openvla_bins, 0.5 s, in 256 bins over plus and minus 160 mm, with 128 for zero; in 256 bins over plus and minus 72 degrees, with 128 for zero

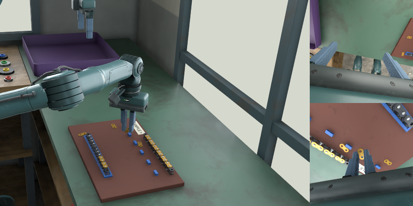R -85 77 1349, -6 90 44, -96 -18 22, 13. L -254 -266 1556, -7 90 44, 39 43 -82, 110. Base. Camera 727, 7 -90 -44

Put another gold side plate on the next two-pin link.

76 161 60 132 77 104 0 128 128 128 128 128 128 255 128 128 128
